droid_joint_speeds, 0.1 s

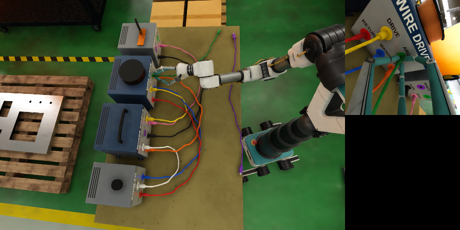R joints -1 20 6 111 -13 -49 93, 624 -509 129, 84 -40 -38, -19 -85 49, 15, tips 0 -17 199, 9 6 198, -13 5 199. Torso joints 408. Base. Camera 580 96 1089, 2 -34 -94, -96 27 -12

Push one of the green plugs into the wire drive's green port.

[-0.02, -0.21, 0.05, 0.21, -0.42, -0.45, 0.17, 0.87, 0.000, -0.041, 0.003, 0.045, 0.025, 0.003, -0.051, 0.035, 0.000, 0.001, 0.000, 0.000, 0.00]
